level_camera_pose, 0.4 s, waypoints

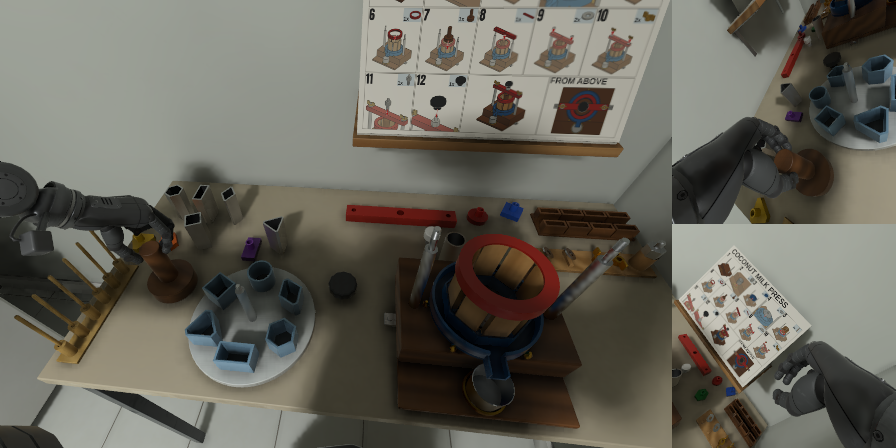R 488 75 348, -8 97 24, -29 -26 92, 12, tips 14 33 124, 24 60 126, 6 61 125, -10 40 66, -21 39 60. L -348 457 357, 0 100 -1, -78 0 -63, 31, tips 15 -23 125, 24 -69 126, 6 -70 125, -10 -40 66, -22 -39 60. Base. Head 18 43. Camera 578, -2 74 67, 100 2 0
R622519337492597524471474592012t500500500i500500500m500500500r500500500l500500500 L413614339500600499422500437031t500500500i500500500m500500500r500500500l500500500 B500500500 E500500

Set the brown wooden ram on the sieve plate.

L413614339500600499422500437013t503473491i498514496m499513494r500500495l501500497
